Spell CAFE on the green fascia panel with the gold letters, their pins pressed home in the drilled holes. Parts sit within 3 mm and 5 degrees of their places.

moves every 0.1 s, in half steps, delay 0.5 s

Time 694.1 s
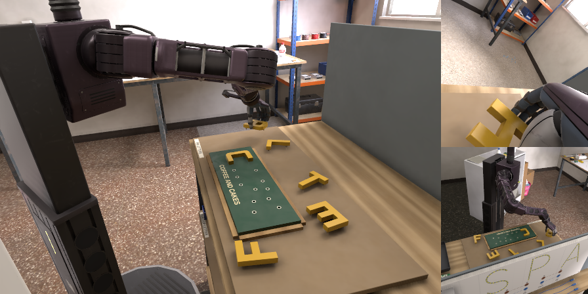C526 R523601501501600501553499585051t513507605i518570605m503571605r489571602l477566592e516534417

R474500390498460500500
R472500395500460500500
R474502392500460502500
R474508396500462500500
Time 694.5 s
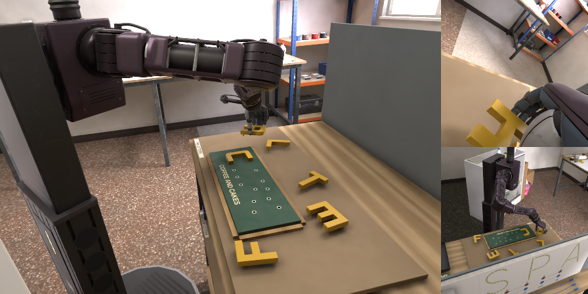C526 R519599483501600501533499594051t512507605i518570605m503571605r489571602l477566592e515529402

R476518404498464500500
R480528418498470500500
R485534434498476502500
R489532456500482500500
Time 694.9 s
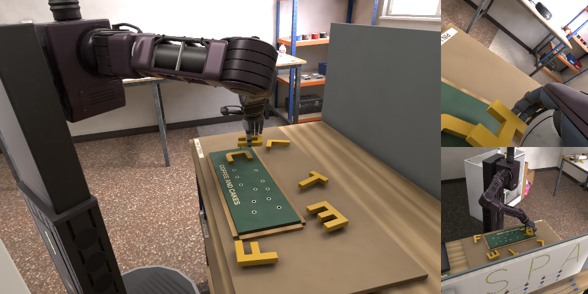C526 R513599459501600500503500600051t512507605i518570605m503571605r489571602l477566592e505525378

R494526476
R498514490498494500500
R498506498498498500500
hold
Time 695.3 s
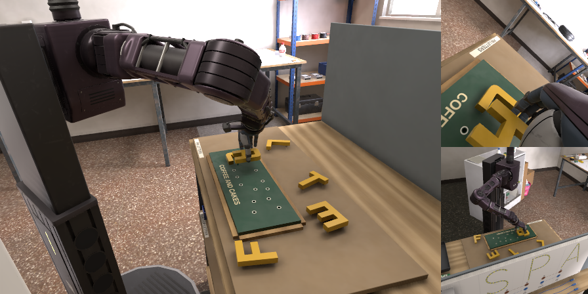C526 R509604442501600500483500599051t512507605i518570605m503571605r489571602l477566592e498524368

hold
R498498502
hold
hold
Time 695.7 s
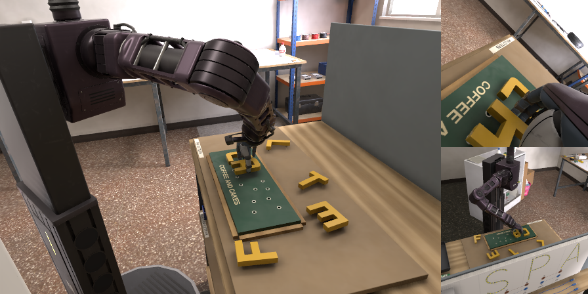C526 R509608439500600500478500597051t512507605i518570605m503571605r489571602l477566592e497524367

R498498504
hold
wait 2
R498500502
R498502502500502502500
